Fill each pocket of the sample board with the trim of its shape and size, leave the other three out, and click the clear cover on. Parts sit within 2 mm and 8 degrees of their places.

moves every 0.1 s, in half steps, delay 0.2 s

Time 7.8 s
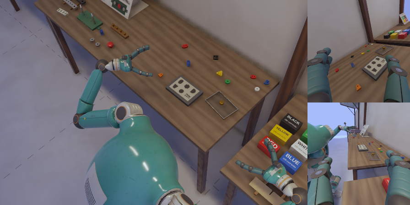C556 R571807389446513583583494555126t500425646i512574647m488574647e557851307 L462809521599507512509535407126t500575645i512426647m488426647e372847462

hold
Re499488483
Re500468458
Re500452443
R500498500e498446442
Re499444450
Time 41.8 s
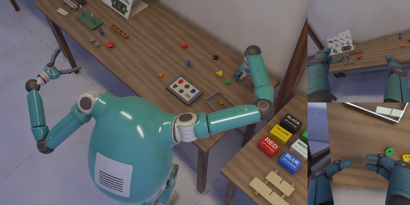C556 R592848506499600500419499558029t500477630i512523631m488522630e586797433 L355809534563507577571535439126t500575645i512426647m488426647e331847429

R538528500
R519520500
R506512501
R501508503
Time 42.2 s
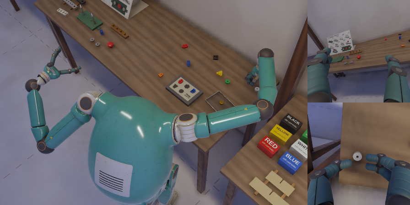C556 R603854506499600500417499556029t500477630i512523631m488522630e586799434 L355809534563507577571535439126t500575645i512426647m488426647e331847429

R499504502
R498502499
hold
R500500500
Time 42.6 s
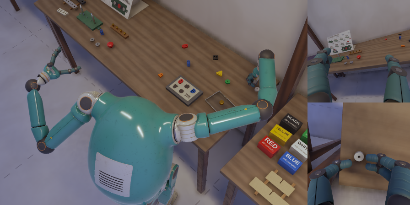C556 R604856507500600500417500556029t500477630i512523631m488522630e586800434 L355809534563507577571535439126t500575645i512426647m488426647e331847429

hold
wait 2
R500506500
R500514500
R500520500
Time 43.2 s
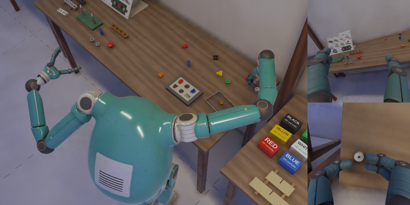C556 R604856507500600500417500556029t500477630i512523631m488522630e586800434 L355809534563507577571535439126t500575645i512426647m488426647e331847429

R500520500
R500514500
R500510500
hold
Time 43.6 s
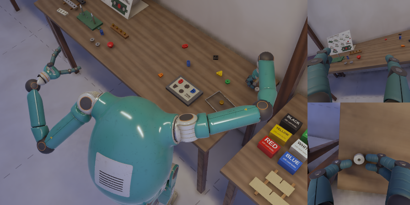C556 R604860507500600500417500556029t500477630i512523631m488522630e586801434 L355809534563507577571535439126t500575645i512426647m488426647e331847429

R500504500
hold
hold
hold
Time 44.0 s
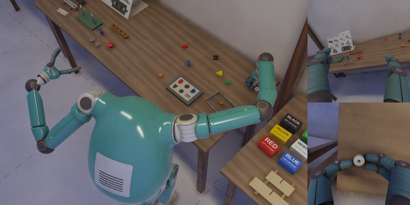C556 R604861507500600500417500556029t500477630i512523631m488522630e586802434 L355809534563507577571535439126t500575645i512426647m488426647e331847429

Rt500505500i500495500m500495500
hold
Ri500495500
Rt500503500i500495500m500495500
Ri500495500m500495500
Rt500498500i500499500m500495500
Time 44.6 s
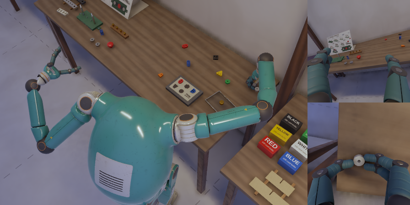C556 R604861507500600500417500556020t500481630i512518631m488518630e586802434 L355809534563507577571535439126t500575645i512426647m488426647e331847429

Rt500500498i500499498m500499499
Rt500503497i500498498m500499498
R500498500t500503498m500500499e500492500
R498492499t500502500i500499500
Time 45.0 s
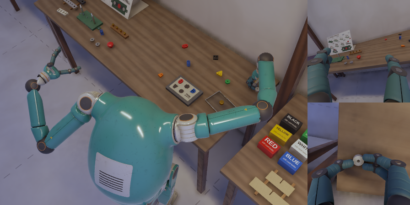C556 R604861507500600500417500556018t500480629i512516630m488515631e586802434 L355809534563507577571535439126t500575645i512426647m488426647e331847429

R497482501500498500500t500502499i500498499
R494474501
R483462501500496500500t500503499i500496499m500498499
R467450500500494500500
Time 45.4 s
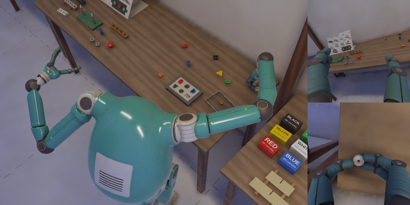C556 R604859506500600500417500555018t500481629i512516631m488516630e586800434 L355809534563507577571535439126t500575645i512426647m488426647e331847429

R442446499500488500500
R415450501500484500500
R394462500500480500500
R384470501499476502500i500496498
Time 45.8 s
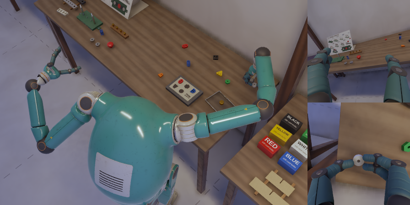C556 R596849507500600500414500551018t500481630i512516631m488516630e586797433 L355809534563507577571535439126t500575645i512426647m488426647e331847429

R380480500499476502500t500504498m500498499e496490518
R379488502499476502500e495490523
R377492501499476502500i500495498m500497499
R377496501499476502500
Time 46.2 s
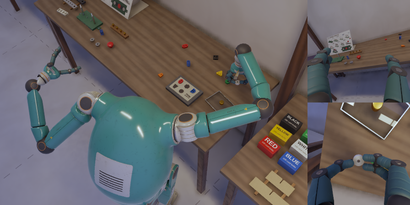C556 R572843506500600500407500536018t500481630i512516631m488515630e585795434 L355809534563507577571535439126t500575645i512426647m488426647e331847429

R377500501499474502500
R377504501502474501500
R377508501502476501500
R380512500499476502500e470510578
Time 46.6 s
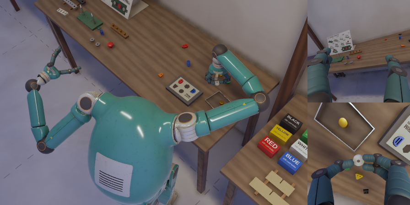C556 R546842506500600500402500518018t500481630i512516631m488515630e583795443 L355809534563507577571535439126t500575645i512426647m488426647e331847429

R384516501499478502500e461506582
R390520499499478502500
R406526500499482502500
R427532499501486503500
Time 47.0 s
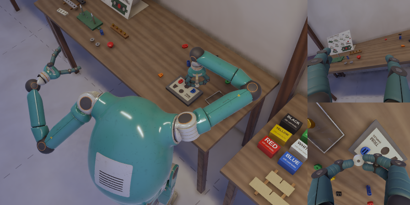C556 R520844506501600500400501501018t500481630i512516631m488515630e577797460 L355809534563507577571535439126t500575645i512426647m488426647e331847429

R452530501502490501500
R474524500
R488518500500498500500
R498512499
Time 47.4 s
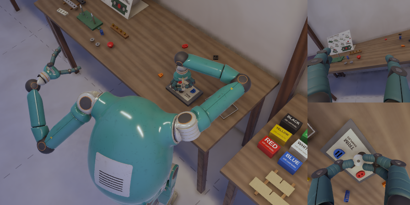C556 R503850506500600500401500489018t500481630i512516631m488515630e569801472 L355809534563507577571535439126t500575645i512426647m488426647e331847429

R502506501
hold
R500500500
hold
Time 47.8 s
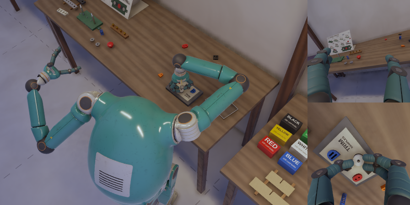C556 R502853506500600500401500488018t500481630i512516631m488515630e568803473 L355809534563507577571535439126t500575645i512426647m488426647e331847429

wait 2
R500504500
R498506499
R498506499
R500506500
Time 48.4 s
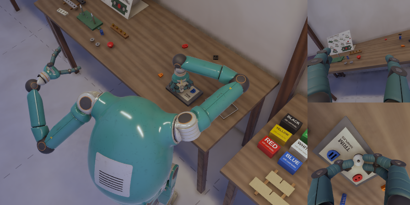C556 R502854506500600500401500488018t500481630i512516631m488515630e568803473 L355809534563507577571535439126t500575645i512426647m488426647e331847429

R499506502
R499506502
R501504503
R501504503
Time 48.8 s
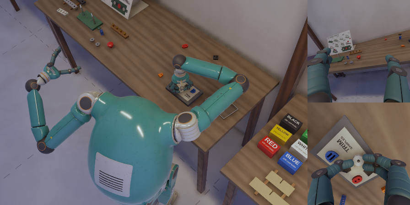C556 R502855506500600500401500488018t500481630i512516631m488515630e568804474 L355809534563507577571535439126t500575645i512426647m488426647e331847429

R499504502
hold
R500502500
R500504500
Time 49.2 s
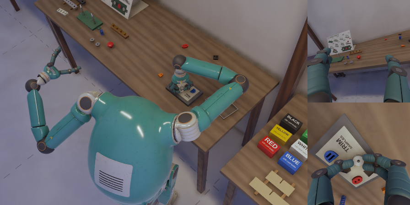C556 R502856507500600500401500488018t500481630i512516631m488515630e568805474 L355809534563507577571535439126t500575645i512426647m488426647e331847429

hold
hold
hold
R500498500t500502500i500497499m500499500
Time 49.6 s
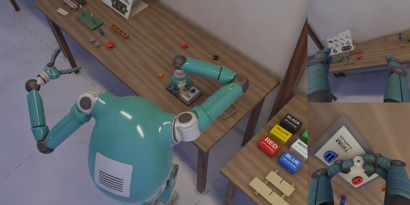C556 R502856507500600500401500488018t500481630i512516631m488515630e568805474 L355809534563507577571535439126t500575645i512426647m488426647e331847429

Rt500500499i500499500m500499500
R500496500t500498500i500502500m500502500
R500492500t500497500i500503500m500503500
R499486502500498500500t500495500i500507500m500506500
R497482505t500495500i500507500m500507500
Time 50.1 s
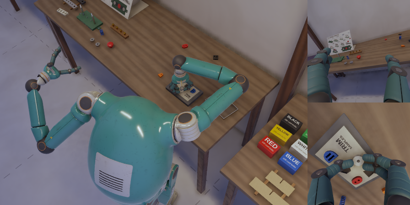C556 R502856507500600500401500488018t500480630i512516631m488515631e568805474 L355809534563507577571535439126t500575645i512426647m488426647e331847429

R486474515500494500500t500497500m500506500
R476468527499488502500
R462472545499482502500
R449480563500476500500
